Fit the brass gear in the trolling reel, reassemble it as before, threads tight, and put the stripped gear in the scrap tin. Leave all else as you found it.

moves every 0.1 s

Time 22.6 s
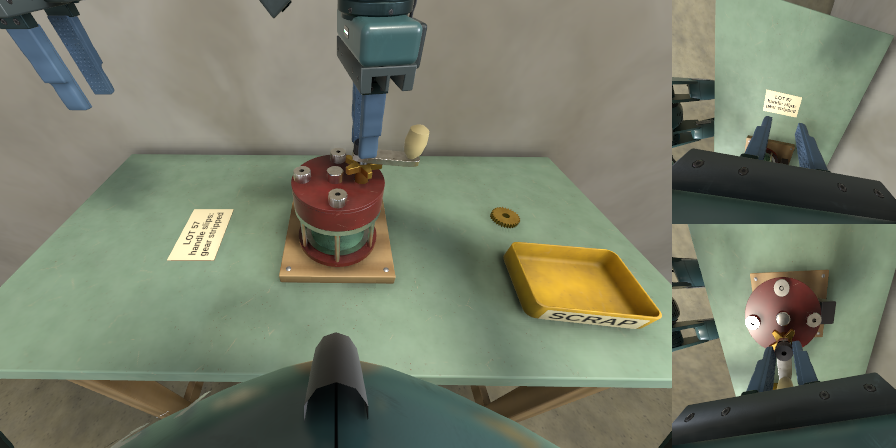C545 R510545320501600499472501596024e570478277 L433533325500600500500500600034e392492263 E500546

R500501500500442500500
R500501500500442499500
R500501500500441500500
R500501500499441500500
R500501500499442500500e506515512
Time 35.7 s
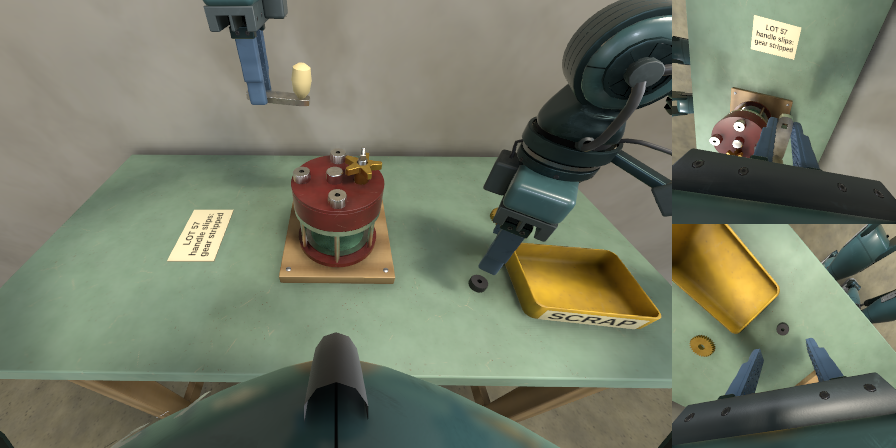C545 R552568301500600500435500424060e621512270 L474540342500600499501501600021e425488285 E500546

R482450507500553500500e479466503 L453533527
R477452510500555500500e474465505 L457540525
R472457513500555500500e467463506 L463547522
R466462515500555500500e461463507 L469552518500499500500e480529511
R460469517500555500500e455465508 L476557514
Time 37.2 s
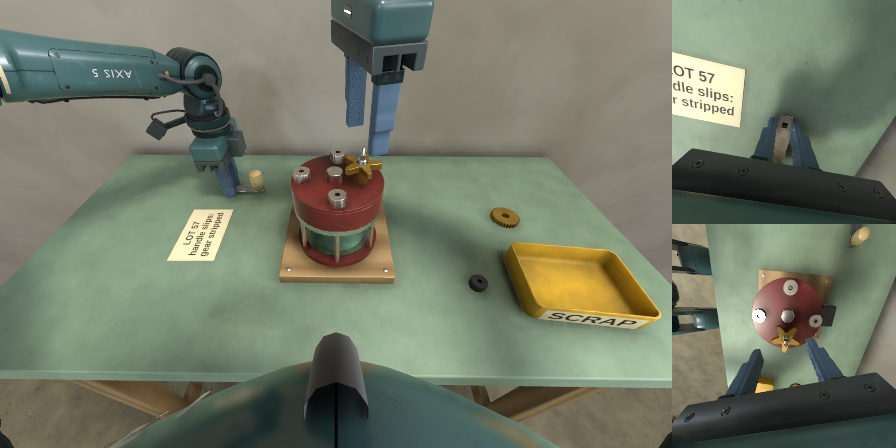C545 R510541319501600499470501595060e571478278 L449590356500600499500501600021e408516296 E500546

R500508500
R500517501
R501520501500501500500
R501519500
R500515500
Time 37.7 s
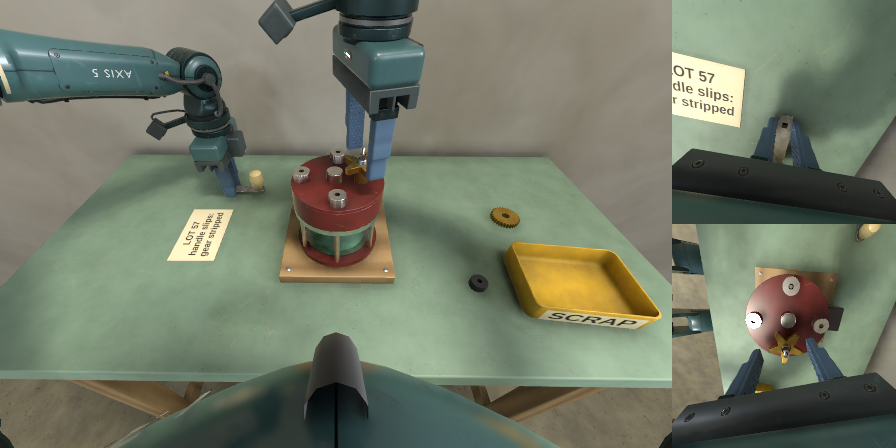C545 R510550319501600499471501596060e572480279 L449590356500600499500501600021e408516296 E500546

R500510500
hold
R500501500
hold
hold
R500500500500500500460 L500501500500499501513
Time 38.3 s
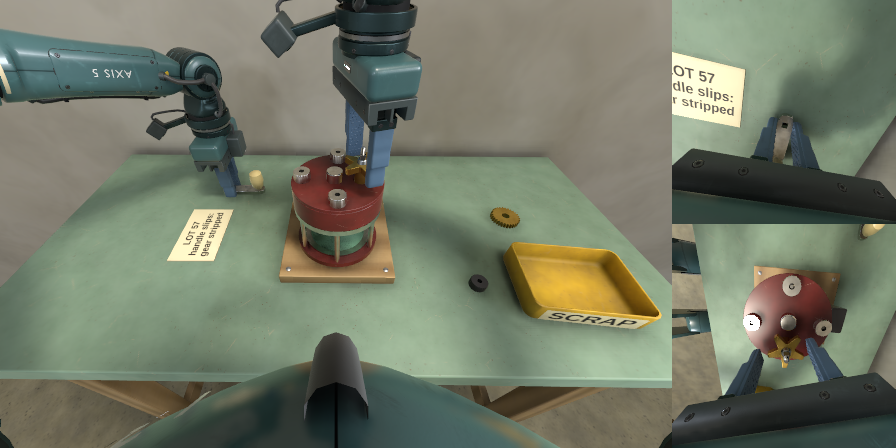C545 R510552319501600499471501596060e572480280 L449590356500600499500501600021e408516296 E500546

R500500500500500500460
R500500501500500500460
R500501501500500500460
R500501500500500500490
R500501500500500500490
R501501500500487500490
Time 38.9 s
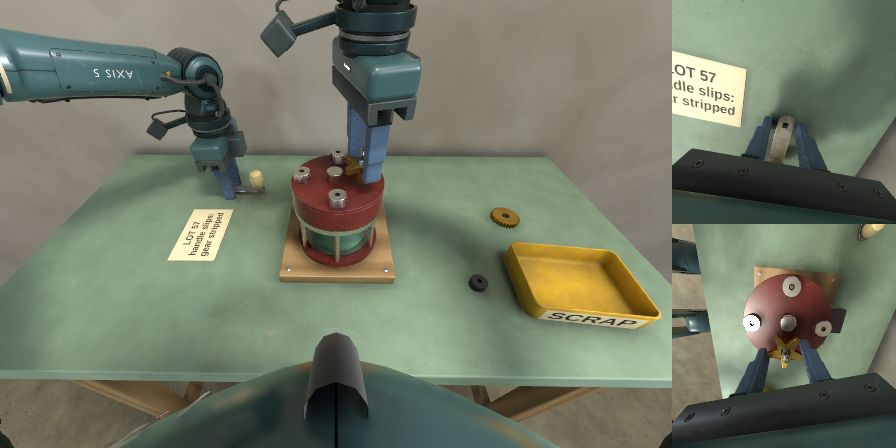C545 R510552319501600499470501596044e572480280 L449590356500600499500501600033e409516296 E500546

R501501501500463500500
R501501501500446500500
R501501502500441500500
R501501502499441500500e509516513 L500495501
R501501502500442500500 L500483501
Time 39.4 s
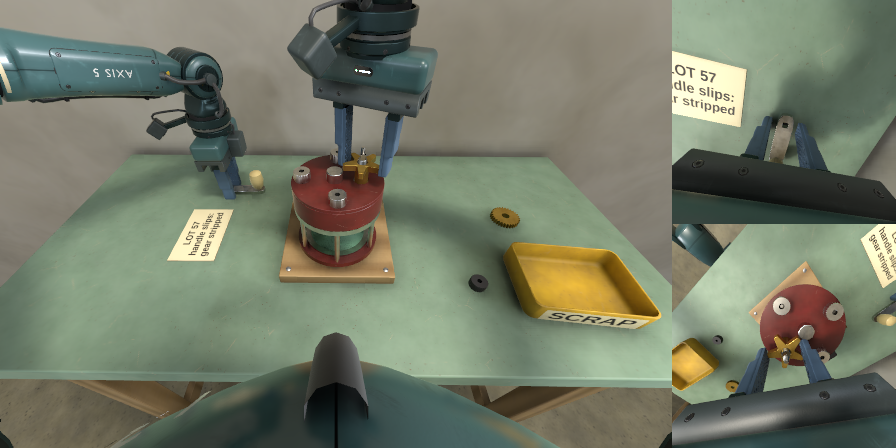C545 R511552320501600499406501534044e577488287 L449590356500600499500501600034e409515296 E500546

R500501502500441500500 L500471500
R500501502500441499500 L500464500
R500501502500441500500 L500459499500507500500
R499501502500441500500e502514509 L499456497500518500500
R499501502500441499500 L497454494500531500500
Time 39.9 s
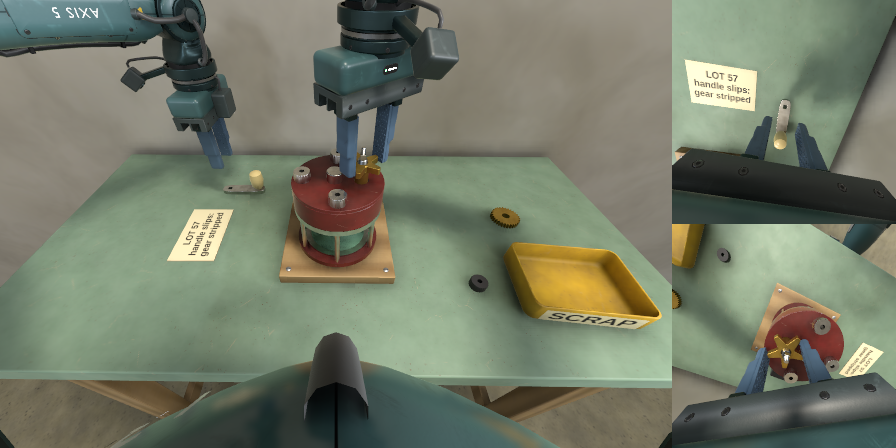C545 R510552320501600499428500431044e580497293 L449569355500600500512500599034e408508292 E500546

R499501501500441500500 L494454490500542500500e495486490
R499501501500442500500 L491457484499548500500e490487486
R498501501500442500500 L488460478499551500500e485490484
R498501501500441500500 L485465472500551500500e479494480
R498501500500441500500 L482471467500551500500e475497477
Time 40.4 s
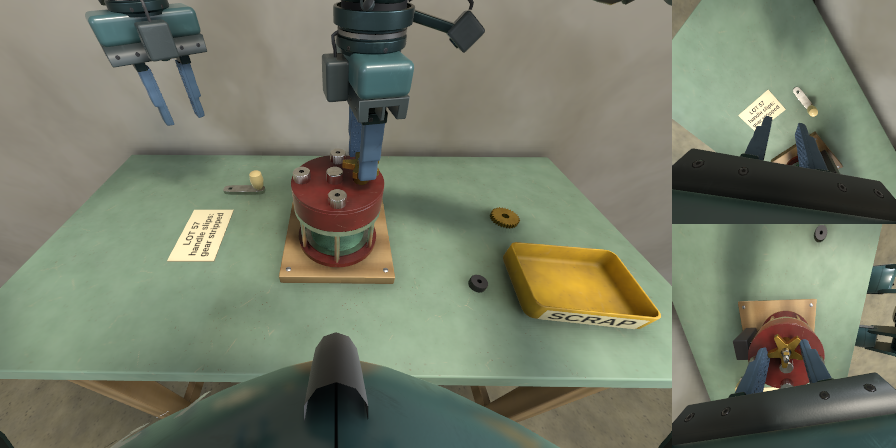C545 R510552321501600500530499405044e580504297 L443546345500600500585500553034e401503284 E500546

R499501500500441500500 L480478464499551500500e474502477
R499501500500441500500 L479485463499551500500e473506476
R499501499500441499500 L481492467499546500500e475509478
R499501499500441500500 L487498475499536500500e482509484
R499501499500442500500 L492502485499523500500
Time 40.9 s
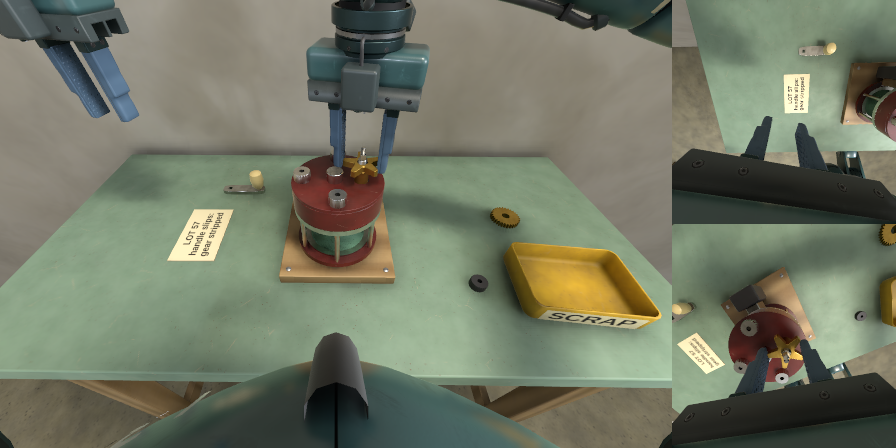C545 R509552320500600500599500485044e580511301 L434539327500600500595500469034e388506272 E500546

R500501499500442499500e499504502 L497502494499510500500
R500501499500441499500e500497499
R500501499500441500500 L500501500500500500500
R500501499500455499500
R500501500500479499500
